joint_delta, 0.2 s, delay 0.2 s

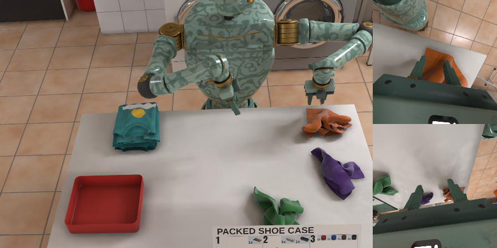R joints 100 18 -63 104 -126 117 137, 463 18 205, 1 35 -94, -100 0 0, 60. L joints 135 89 -122 139 138 -118 93, 308 352 72, -21 0 -98, -5 100 1, 42. Torso joints 207. Base. Camera 1803 -31 1455, -70 -8 -71, -4 100 -8

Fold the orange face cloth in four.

R501498498497501502499500 L494505498507479514489497 B500500500
